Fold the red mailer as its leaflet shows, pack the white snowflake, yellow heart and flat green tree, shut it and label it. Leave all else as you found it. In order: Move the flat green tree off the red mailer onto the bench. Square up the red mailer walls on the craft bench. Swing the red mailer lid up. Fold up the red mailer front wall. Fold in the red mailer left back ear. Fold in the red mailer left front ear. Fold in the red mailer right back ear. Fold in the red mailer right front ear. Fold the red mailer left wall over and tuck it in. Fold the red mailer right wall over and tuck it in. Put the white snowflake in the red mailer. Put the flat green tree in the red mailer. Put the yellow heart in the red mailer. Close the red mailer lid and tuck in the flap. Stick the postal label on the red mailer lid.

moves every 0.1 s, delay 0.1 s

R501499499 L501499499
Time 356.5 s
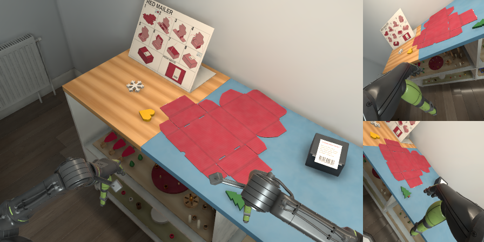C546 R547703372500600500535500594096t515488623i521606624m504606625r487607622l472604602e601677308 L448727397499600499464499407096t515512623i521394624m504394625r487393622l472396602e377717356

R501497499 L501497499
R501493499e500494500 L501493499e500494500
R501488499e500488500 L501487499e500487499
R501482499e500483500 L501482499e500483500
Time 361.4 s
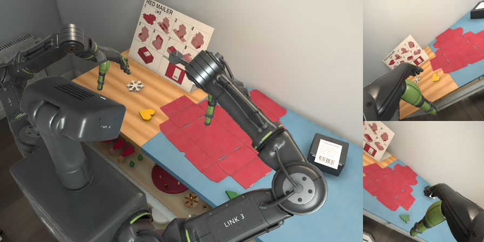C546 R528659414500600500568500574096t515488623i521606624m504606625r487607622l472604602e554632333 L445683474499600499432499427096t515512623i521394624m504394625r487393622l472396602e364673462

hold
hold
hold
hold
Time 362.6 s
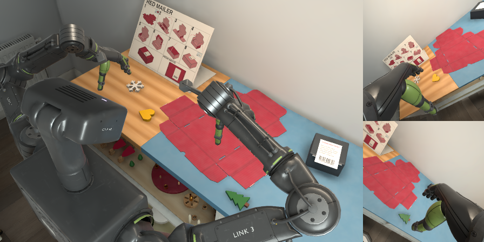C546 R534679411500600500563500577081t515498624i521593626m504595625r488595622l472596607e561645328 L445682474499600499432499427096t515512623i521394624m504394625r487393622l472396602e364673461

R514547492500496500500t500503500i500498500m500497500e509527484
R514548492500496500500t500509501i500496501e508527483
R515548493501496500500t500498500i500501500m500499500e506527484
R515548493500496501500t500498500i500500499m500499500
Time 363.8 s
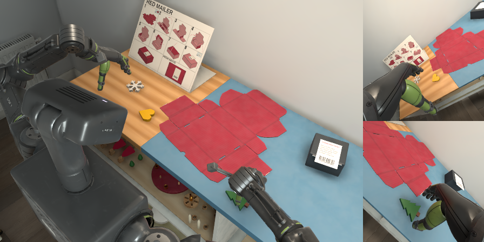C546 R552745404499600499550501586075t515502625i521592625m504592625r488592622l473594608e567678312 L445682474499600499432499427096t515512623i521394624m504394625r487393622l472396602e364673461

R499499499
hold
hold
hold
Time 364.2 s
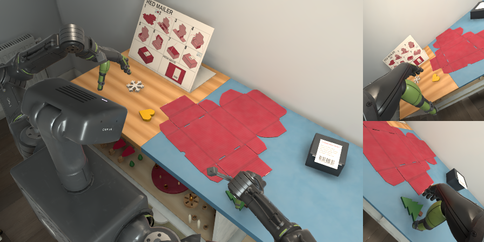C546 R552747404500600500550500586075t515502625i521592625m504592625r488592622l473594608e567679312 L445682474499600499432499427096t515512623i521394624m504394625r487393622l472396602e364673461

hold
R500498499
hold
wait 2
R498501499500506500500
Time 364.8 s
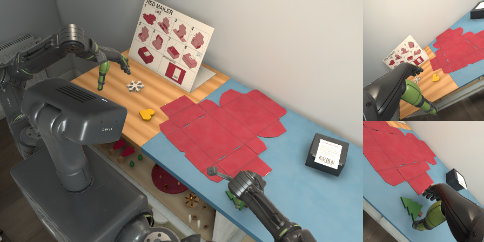C546 R552747404500600500550500586075t515502625i521592625m504592625r488592622l473594608e567679312 L445682474499600499432499427096t515512623i521394624m504394625r487393622l472396602e364673461

R496503499500512499500
R495509500500513499500
R496515500500510500500
R498518499500505500500
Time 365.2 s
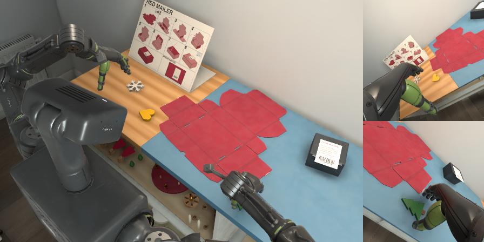C546 R550750404500600500563500577075t515502625i521592625m504592625r488592622l473594608e567681316 L445682474499600499432499427096t515512623i521394624m504394625r487393622l472396602e364673461

R500517499
R500510499
hold
hold
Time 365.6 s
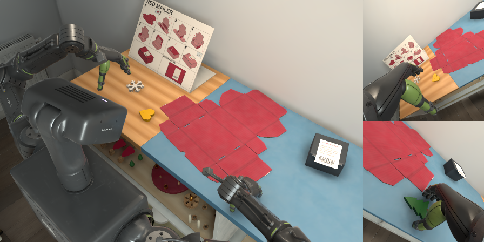C546 R550755404501600500566499576075t515502625i521592625m504591625r488592622l473594608e567685318 L445682474499600499432499427096t515512623i521394624m504394625r487393622l472396602e364673461

hold
R499501498t500504499i500493500m500494500r500494500l500495502
R499500498500500501500t500510499i500487500m500488500r500488500l500489502
R500499498t500510499i500487500r500488500l500489501
Rt500512500i500487500m500488500r500488500l500489500
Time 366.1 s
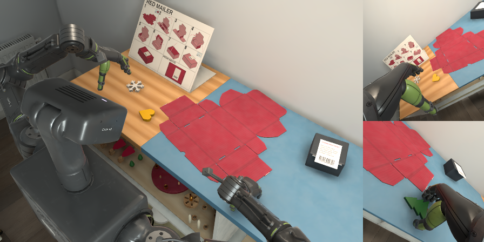C546 R550755404500600501566499575061t515508624i521583625m504584625r488584622l473585610e567685318 L445683474499600499432499427096t515512623i521394624m504394625r487393622l472396602e364673461

Rt500512500i500488500m500489500r500488500l500490499
Rt500511500i500488500m500489500r500488500l500489500
Rt500501500i500488500m500489500r500488500l500488500
Rt500503500i500499500m500501500r500499500l500498500
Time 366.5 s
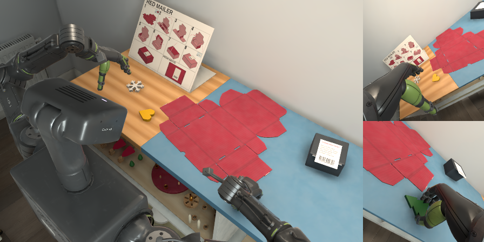C546 R550755404500600500566500576041t515516624i521572626m504572625r487570622l473572609e567685317 L445682474499600499432499427096t515512623i521394624m504394625r487393622l472396602e364673461

Rt500510499i500498499m500502499r500503500
Rt501518497i500498498m500502499r500505500
hold
R500500499t501515497i499491498m500494499r500496500l500497500
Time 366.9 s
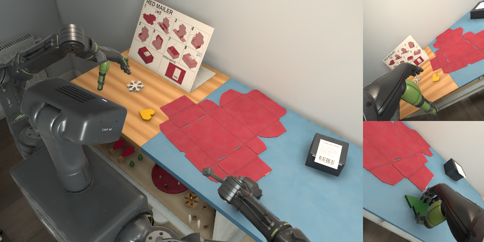C546 R550755404500600500565500576040t515519624i522573625m504574625r487571622l473572609e567685317 L445682474499600499432499427096t515512623i521394624m504394625r487393622l472396602e364673461

Rt501513498i499489498m500493499
hold
hold
hold
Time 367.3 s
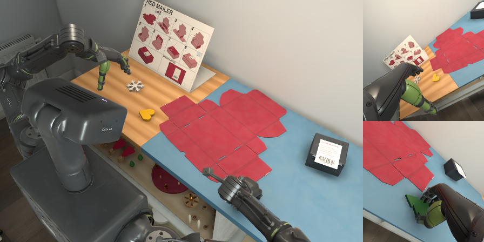C546 R550755404500600500566500576039t516518624i521572625m504573625r487568622l473569609e567685317 L445682474499600499432499427096t515512623i521394624m504394625r487393622l472396602e364673461

Rt500514498r501501500
hold
hold
R505481496500501500500
R512464492e501478486
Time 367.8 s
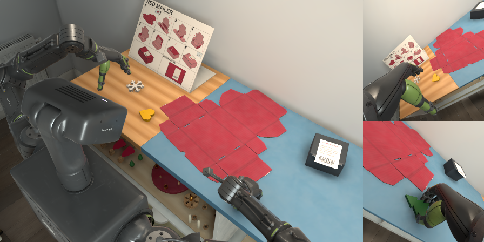C546 R550755404500600500566500576039t515518624i521572625m504573625r487568622l473569609e567685317 L445682474499600499432499427096t515512623i521394624m504394625r487393622l472396602e364673461

R526470485500502500500
R539488478500503500500
R545497476500504500500
R545499476500504500500
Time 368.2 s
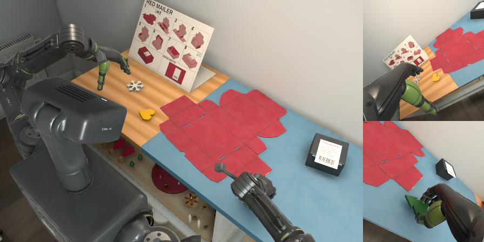C546 R561745398500600500568500573039t515518624i521572625m504573625r488568622l473569609e566678307 L445682474499600499432499427096t515512623i521394624m504394625r487393622l472396602e363673461

R546499475500504500500
R545499475501504500500
R544499476501504500500e494496481
R544499476500504500500e495495486
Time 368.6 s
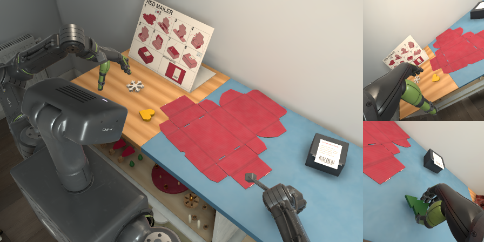C546 R582745387500600500572500569039t515518624i521572625m504573625r488568622l473569609e563677295 L445682474499600499432499427096t515512623i521394624m504394625r487393622l472396602e364673461

R545499476500504500500
R543501477500504500500
R537511480500503500500
R528520484500502499500
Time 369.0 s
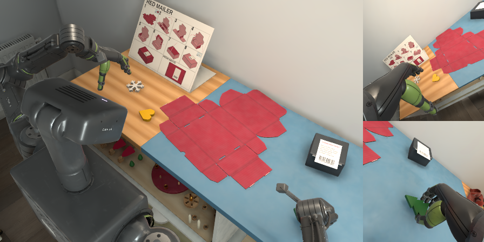C546 R602745377499600500576501565039t515518624i521572625m504573625r488568622l473569609e561676289 L445682474499600499432499427096t515512623i521394624m504394625r487393622l472396602e364673461

R515522491500502499500
R504519497
R499510500
R499502500
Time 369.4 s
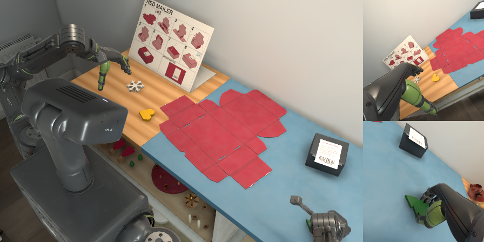C546 R610755372499600500578501563039t515518624i521572625m504573625r488568622l473569609e562679291 L445682474499600499432499427096t515512623i521394624m504394625r487393622l472396602e364673461

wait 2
Rt501511498i500494499m500496499
Rt500504500i500498500m500499500
Rt500499500i500501500m500501500r500501500l500501500
Rt500497500i500503500m500503500r500504500l500504500
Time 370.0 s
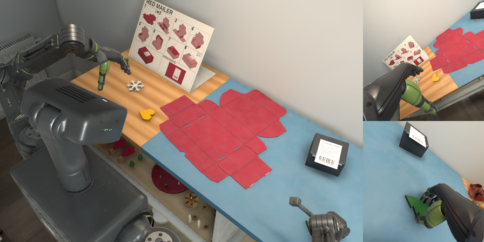C546 R610755372500600500578500563040t515517625i521572625m504573625r488568622l473569609e562679291 L445682474499600499432499427096t515512623i521394624m504394625r487393622l472396602e364673461

Rt500495500i500505500m500505500r500505500l500506500
Rt500484500i500518500m500513501r500519500l499522499
Rt500472498i499533498m500531498r500533499l498528496
Rt500477499i499537495m500536498r501527500l499524494
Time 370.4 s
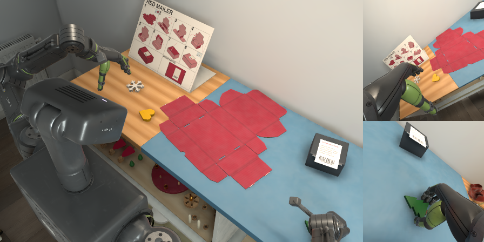C546 R610755373500600500578500563060t515507625i521583626m504580625r487580622l472584610e562679291 L445682474499600499432499427096t515512623i521394624m504394625r487393622l472396602e364673461

Rt500486498i500521496m500533496r500517499l501514494
Ri500503500m500521496r500508499
Ri500494502m500502500l501503498
Ri500495502m500491503
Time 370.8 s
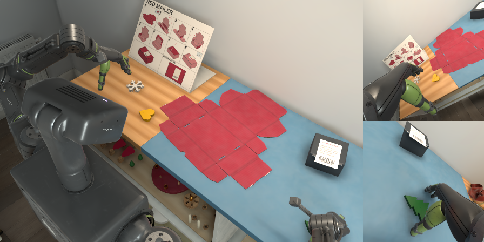C546 R610756373500600500578500563096t515488623i521610623m504619621r488605622l472603603e562679291 L445682474499600499432499427096t515512623i521394624m504394625r487393622l472396602e364673461

Ri500497501m500488503
Rt500501500m500492502
Rm500495501l500499501
hold
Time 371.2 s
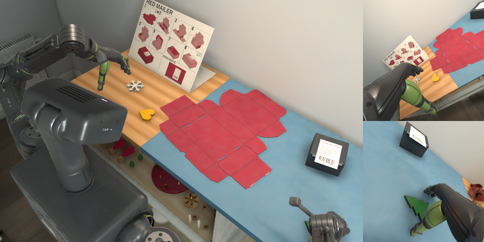C546 R610755373500600500578500563096t515488623i521605624m504608625r488607621l472604602e562679291 L445682474499600499432499427096t515512623i521394624m504394625r487393622l472396602e363673461

Rm500497501l500500501
Rm500497501l500501500
hold
hold
hold
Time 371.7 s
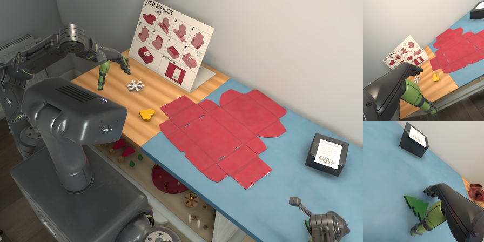C546 R610755373500600500578500563096t515489623i521605624m504606625r488607621l472603603e562679291 L445682474499600499432499427096t515512623i521394624m504394625r487393622l472396602e363673461

R499500499
hold
hold
hold
hold
hold
hold
hold
Rm500497500
hold
hold
Rm500498501
hold
hold
hold
hold
hold
hold
Rm500499500
hold
hold
hold
hold
Rm500500501
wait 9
Rm500501499
R499495499
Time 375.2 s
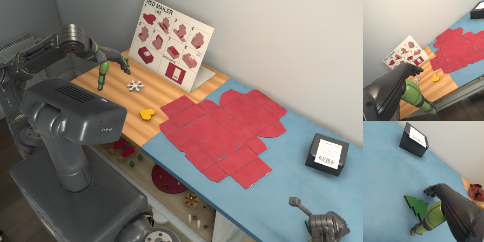C546 R610755372500600500578500563096t515489623i521605624m504605626r488607621l472604602e562679291 L445682474499600499432499427096t515512623i521394624m504394625r487393622l472396602e364673461

R499486500
R499470502501499500500
R495459504501497500500
R487464513502493498500e499490496
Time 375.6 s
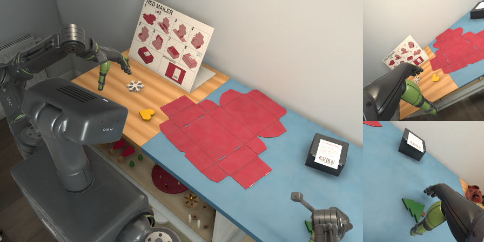C546 R610747373500600501577500563096t515489623i521605624m504606625r488607621l472604602e561678289 L445682474499600499432499427096t515512623i521394624m504394625r487393622l472396602e364673461

R479475524503488497500e502493502
R475483530504486496500e503496506
R474488531505486496500
R473489531505485496500
